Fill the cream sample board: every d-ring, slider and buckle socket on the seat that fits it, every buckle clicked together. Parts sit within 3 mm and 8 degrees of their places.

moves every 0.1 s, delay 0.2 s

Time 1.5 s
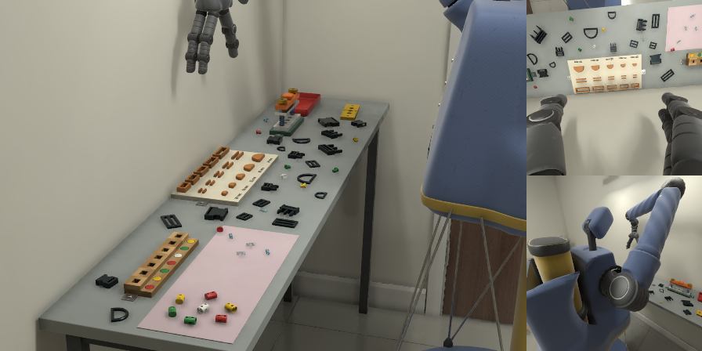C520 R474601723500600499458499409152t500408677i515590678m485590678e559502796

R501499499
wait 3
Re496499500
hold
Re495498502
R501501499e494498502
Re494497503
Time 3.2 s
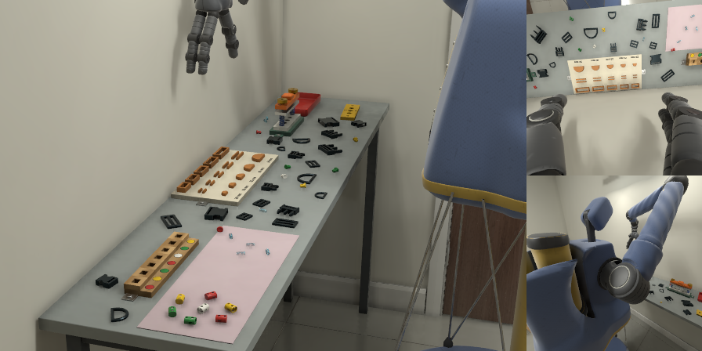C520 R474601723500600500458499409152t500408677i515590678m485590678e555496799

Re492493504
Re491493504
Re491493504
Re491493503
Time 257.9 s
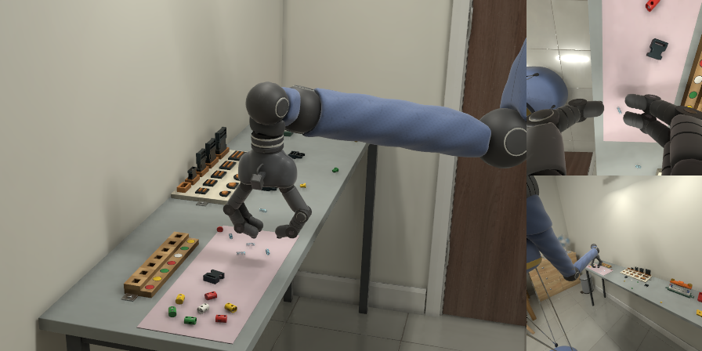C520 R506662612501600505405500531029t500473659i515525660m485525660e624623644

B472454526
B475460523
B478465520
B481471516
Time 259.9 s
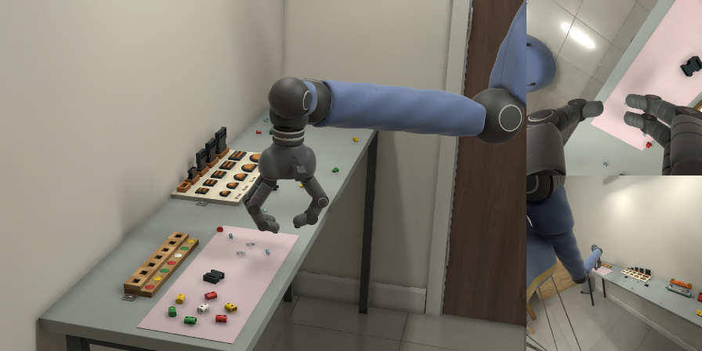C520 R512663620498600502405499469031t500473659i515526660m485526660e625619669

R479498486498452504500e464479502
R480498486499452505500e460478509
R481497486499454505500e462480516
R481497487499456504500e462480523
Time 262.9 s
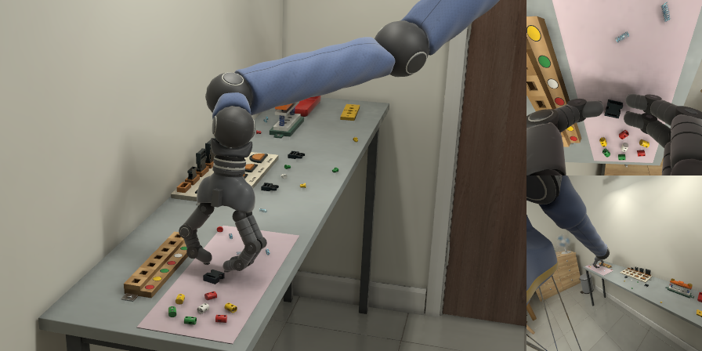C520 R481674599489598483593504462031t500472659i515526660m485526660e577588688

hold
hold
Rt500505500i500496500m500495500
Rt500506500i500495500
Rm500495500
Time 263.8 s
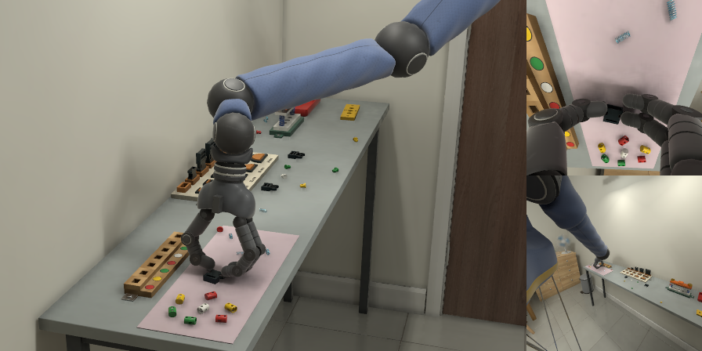C520 R481676599489598482593504463021t500478659i515521660m485521661e578588688

Rt500504497i500499498m500495497
Rt500509496i500495497m500492497
Ri500495498
R502497500
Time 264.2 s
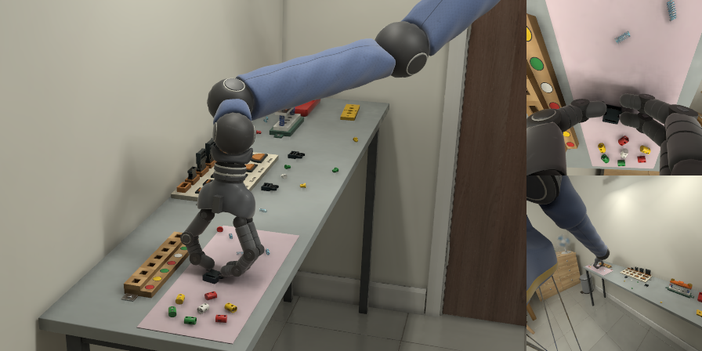C520 R481676599489598482593504463019t500477658i515517659m485520660e578588688

R502497500m500490496
R501496500t500508497i500499500m500489495
R501493500i500499500m500488495
R502489500
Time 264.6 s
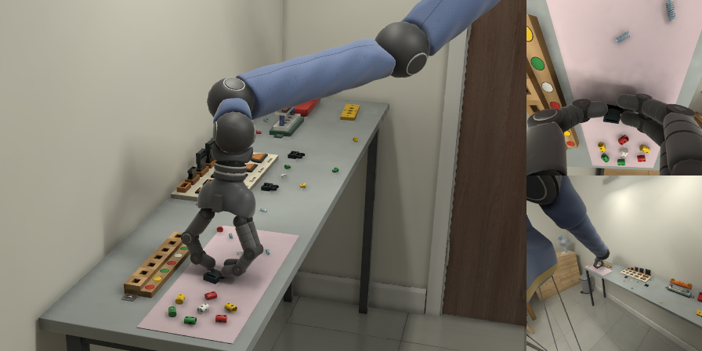C520 R481676599489598482593504463016t500479658i515513657m485521661e578588688

R502482500
R501476499
R501479499
R502487499
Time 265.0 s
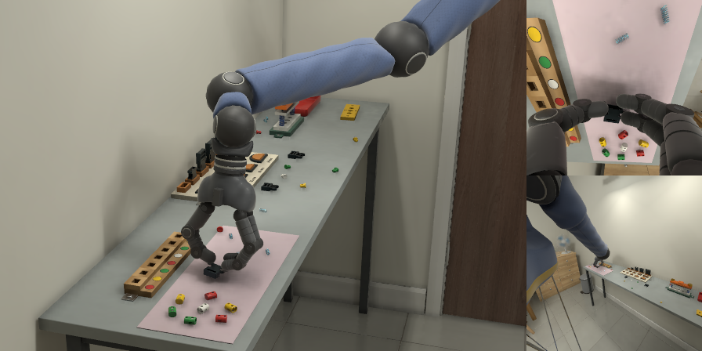C520 R481672599489598482593504463015t500479659i515512657m485521662e577588689

R502493499t500506497m500488494
hold
R501498500
hold
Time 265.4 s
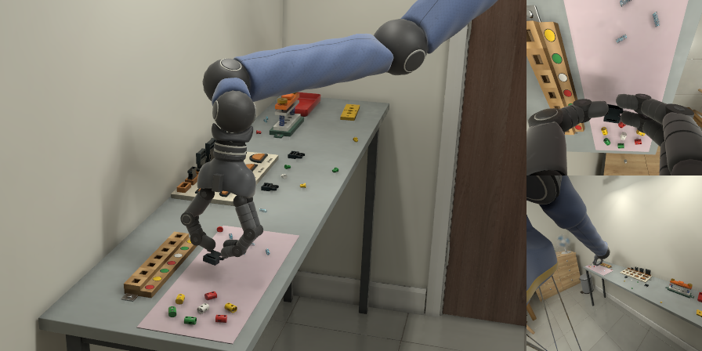C520 R481666599489598482593504463015t500479659i515512657m485521662e577587688

hold
hold
R501492503501498501500
R500487508502496503500
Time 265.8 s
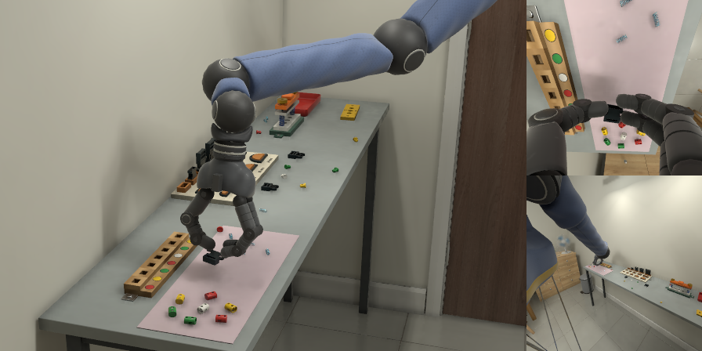C520 R481666599489598482593504463015t500479659i515512657m485521662e576587688

R498486521505490508500
R498489535509483512500t500505498i500501501e501510535
R496491547513477515500e501510548
R494492553517474517500
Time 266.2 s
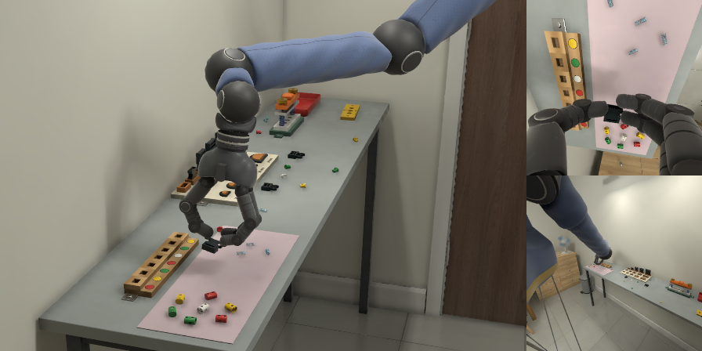C520 R480661606482597487596514474015t500479659i515512657m485521662e576588693

R494493556520473517500t500506497
R494493555521473515500
R494494555523474514500t500506497m500490494
R494493555524475513500
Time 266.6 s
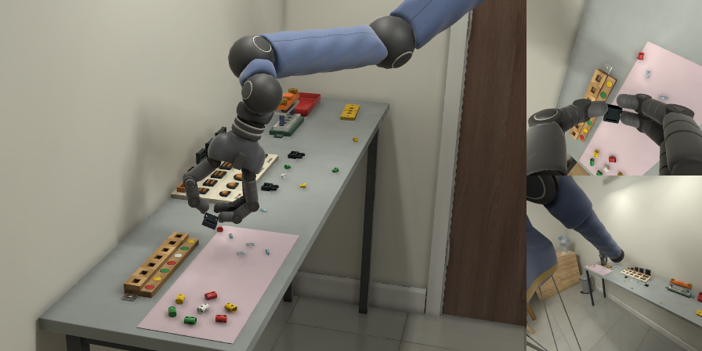C520 R476658630460592501590539520015t500479660i515512658m485520662e576590719

R494493556526476511500t500505497m500490495
R493493557528478510500
R493493555528480509500
R494493553529481508500e490462537
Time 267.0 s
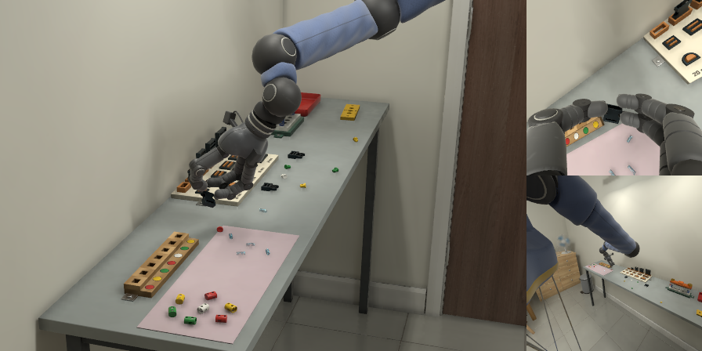C520 R472656656440578515565537566016t500478660i515512658m485520661e571579746

R494493551529483507500e490462529
R494495547527486506500e487460518
R491497545527488505500e485461508
R486503545527490504500
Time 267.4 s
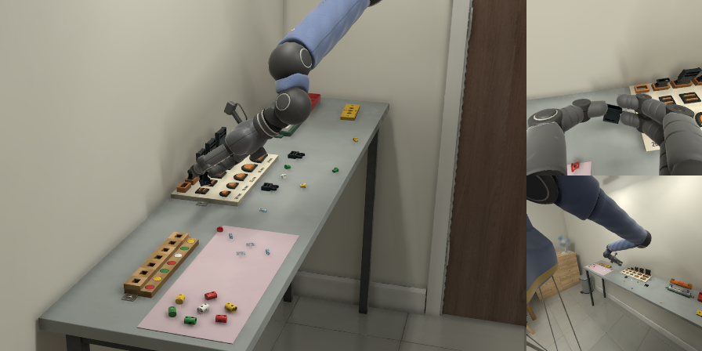C520 R468653679425560527540509591016t500478660i515512658m485520661e566562762

R482508540523492503500
R480513530515495502500
R482514518508498501500
R489509508
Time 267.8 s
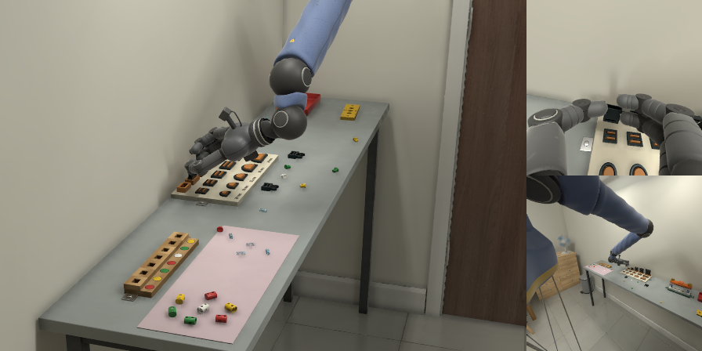C520 R460655698417544535527476593016t500478660i515513658m485520661e559545763

R496504502
hold
hold
hold
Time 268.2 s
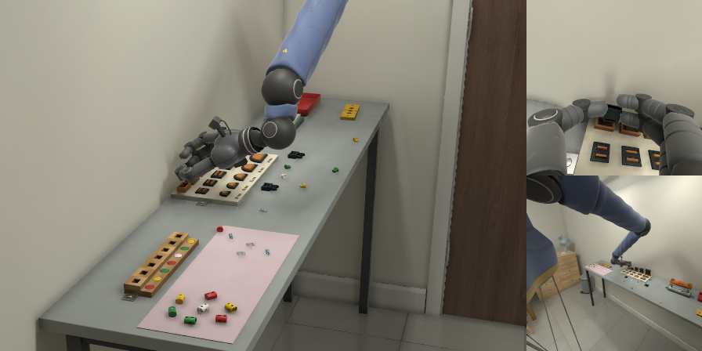C520 R455659702417542536526472592016t500478660i515513658m485520661e557543758

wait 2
R500501500499498498500
R499503500497497496500
R498503500496497496500
R499503500497497496500
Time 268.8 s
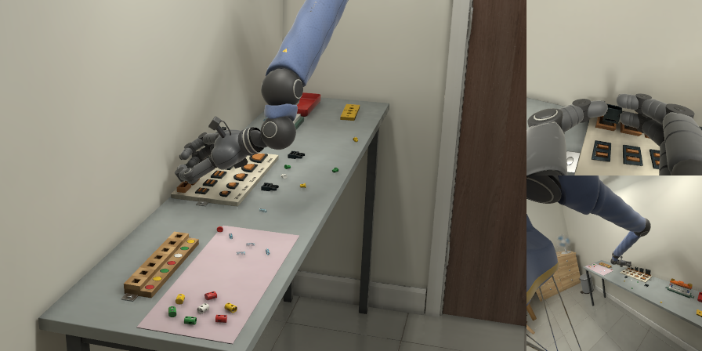C520 R455660702417543535525473593016t500478660i515513658m485520661e556543758

R500503500498498497500
R500502499499499499500
R499501499
R498500499500499503500
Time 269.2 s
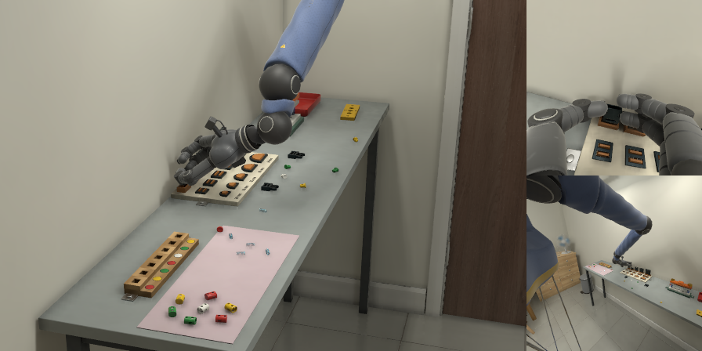C520 R454663701418549530520476595016t500478660i515513658m485520661e556540760

R503502498502498512500
R508503498504498521500
R510502499500499522500
R509502501495499518500
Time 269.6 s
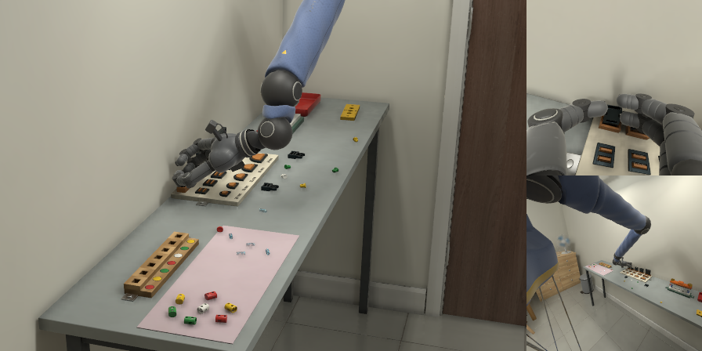C520 R453664701414542529520476595016t500478660i515513658m485520661e555540757

R505500502495499510500t500507496m500490495
R503498501
hold
hold
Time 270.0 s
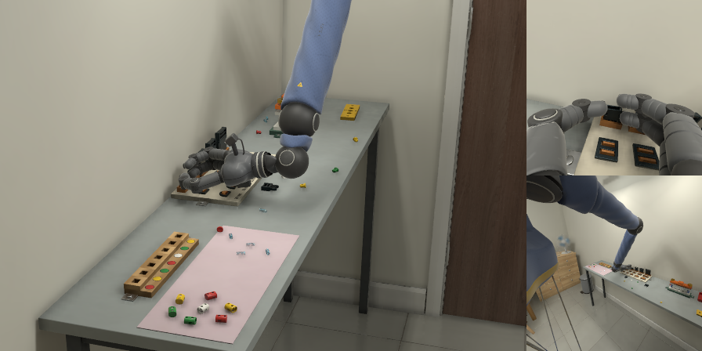C520 R456665701406521526524485596016t500478660i515513658m485520661e552540745

R501500500
Rt500505497m500493496
R502500499t500502499m500497499
R502500499t500499500i500501500m500501500
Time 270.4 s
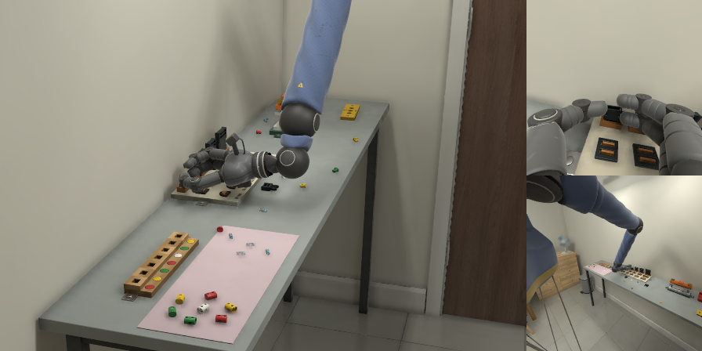C520 R456665702406521526524486596016t500478660i515513658m485520661e552541745

Rt500497500i500502500m500502500
Rt500496500i500504500m500504500
R504496499t500494500i500510501m500506500
R510493497t500497499i500510501m500504499
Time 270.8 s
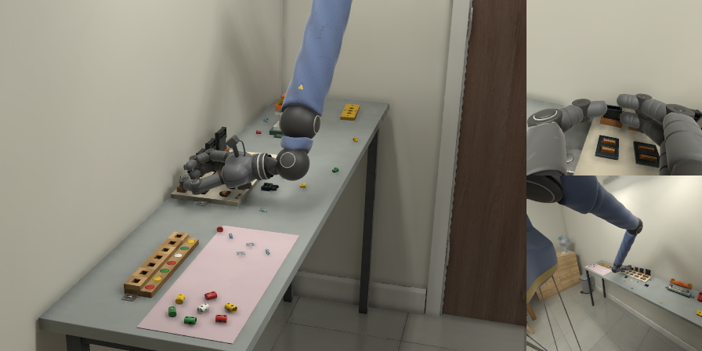C520 R456666701406521526524485596017t500477660i515513658m485520661e552541744

R521486494i500508501
R531481493499501498500i500505501
R537482495497501491500
R538486499494501484500
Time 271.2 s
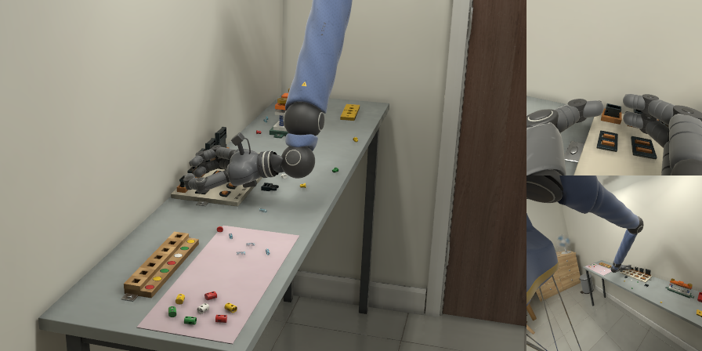C520 R461663700406521526523485596029t500473659i515523659m485525660e552539746

R531491504492501481500
R522495507492501481500e526511554
R519498508492501480500e520506539
R519499508491501478500e517503529
